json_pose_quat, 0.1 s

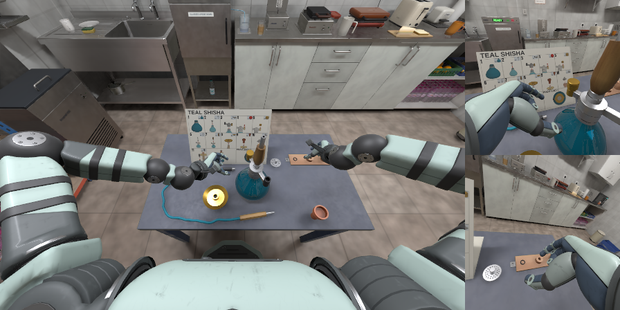R 501 -317 940, 29 30 -91, 73 -68 1, 28, tips 13 11 104, 13 68 105, 5 36 62, -8 34 55. L 442 23 934, 7 -73 -68, -99 -12 2, 37, tips 12 -5 105, 13 -74 106, 6 -36 62, -8 -34 55. Base. Head 0 55. Camera 127 -1 1458, 57 0 -82, 0 -100 0
{"right": {"position": [0.501, -0.317, 0.940], "rotation": [0.081, -0.895, -0.393, -0.195], "gripper": 0.028, "thumb": [0.013, 0.011, 0.104], "index": [0.013, 0.068, 0.105], "middle": [0.005, 0.036, 0.062], "ring": [-0.008, 0.034, 0.055]}, "left": {"position": [0.442, 0.023, 0.934], "rotation": [0.274, 0.689, -0.604, 0.293], "gripper": 0.037, "thumb": [0.012, -0.005, 0.105], "index": [0.013, -0.074, 0.106], "middle": [0.006, -0.036, 0.062], "ring": [-0.008, -0.034, 0.055]}, "base": [0.000, 0.000, 0.000], "head": [0.003, 0.959]}

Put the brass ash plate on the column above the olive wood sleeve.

{"right": {"position": [0.501, -0.317, 0.941], "rotation": [0.082, -0.895, -0.392, -0.196], "index": [0.012, 0.067, 0.105]}, "left": {"position": [0.427, 0.048, 0.889], "rotation": [0.262, 0.691, -0.609, 0.288], "gripper": 0.038, "middle": [0.006, -0.037, 0.062], "ring": [-0.009, -0.035, 0.054]}, "base": [0.000, 0.000, 0.001]}
